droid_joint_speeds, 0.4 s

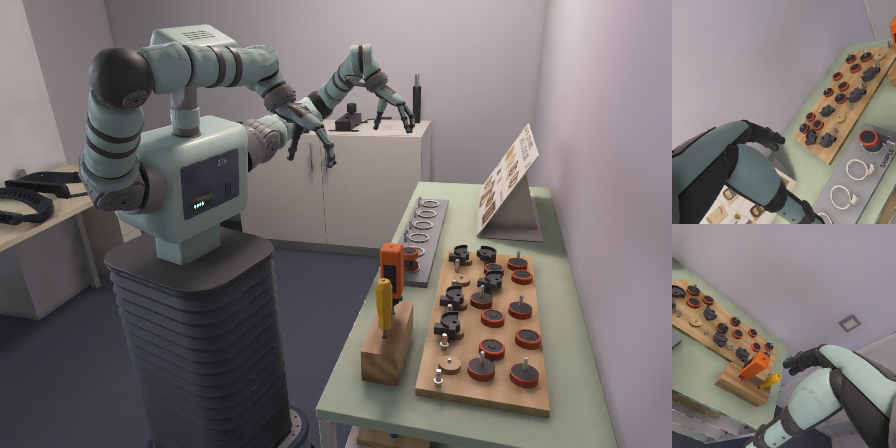R joints 141 50 -86 112 -113 99 -118, 404 -1 391, 0 0 -100, 100 0 0, 81, tips 13 -10 103, 20 89 104, 5 90 105. L joints -13 96 58 115 129 -106 62, 382 420 362, 0 -1 -100, -100 -2 0, 81, tips 13 10 103, 20 -89 104, 5 -90 105. Torso joints 225. Base. Camera 972 -783 661, -50 77 -40, 85 53 -5

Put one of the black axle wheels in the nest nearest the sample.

[0.00, 0.00, 0.00, 0.00, 0.00, 0.00, 0.00, 0.00, 0.000, 0.000, 0.000, 0.000, 0.000, 0.000, 0.000, 0.000, 0.000, 0.63, -0.33, -0.92, 0.10, -0.43, 0.17, -0.02, 0.00, 0.000, 0.000, 0.000, 0.000, 0.000, 0.000, 0.000, 0.000, 0.000, 0.001, 0.000, 0.000, 0.000]
